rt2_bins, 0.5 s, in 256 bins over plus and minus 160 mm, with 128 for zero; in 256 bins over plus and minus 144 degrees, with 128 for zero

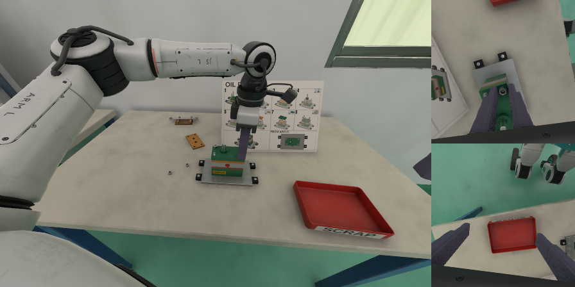R 400 -259 273, 0 1 -100, 0 100 1, 128. L 497 94 123, 0 0 -100, -98 -18 0, 21. Base. Head 24 38. Camera 149 35 429, 72 32 -62, 40 -92 0

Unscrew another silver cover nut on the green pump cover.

0 128 128 128 128 128 128 0 128 128 128 128 128 72 213 128 128 128 128 128
